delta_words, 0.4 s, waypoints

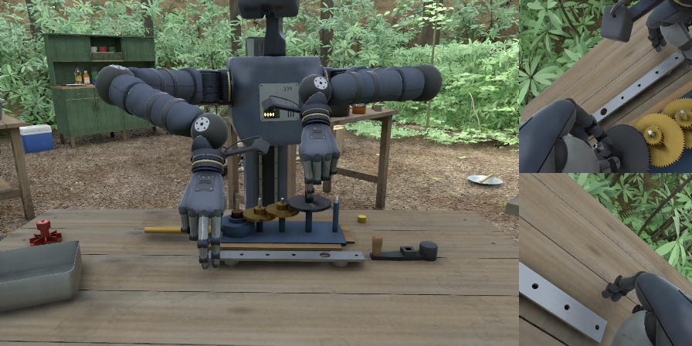R -86 325 653, 0 100 1, -3 1 -100, 82, tips 15 -1 124, 24 94 126, 6 99 125, -10 41 66, -21 39 60. L 102 258 775, 0 100 1, 3 -1 100, 5, tips 15 -33 124, 16 -60 125, 7 -45 63, -10 -42 56, -22 -41 51. Base. Camera 360, 0 27 96, 100 1 0

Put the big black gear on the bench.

R up 1 close 37t500519500i500483500m500481500r500500500l500500499 L right 19 up 37 near 2 tipaway 0 close 5t502481494i503517494m500500500r500500500l500500500 B500500500
